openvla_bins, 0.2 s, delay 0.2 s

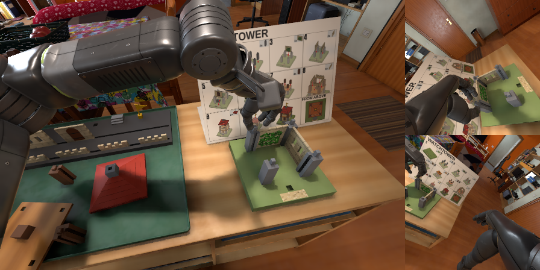R 476 -19 130, 6 67 74, -5 -74 67, 96, tips 15 -12 123, 21 106 124, 4 106 125, -13 107 122, -28 104 102. L 123 -29 379, 9 61 79, -89 40 -21, 21, tips 15 -29 124, 24 -65 126, 6 -65 126, -10 -39 65, -21 -40 59. Base. Camera 420, -6 -67 -74

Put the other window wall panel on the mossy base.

128 128 128 128 128 128 255 128 128 128 128 128 128 128 128 128 128 128 128 128 128 128 91 128 134 126 116 113 57 128 128 128 128 128 128 128 128 128 128 128 128 128 128 128 128 128 128
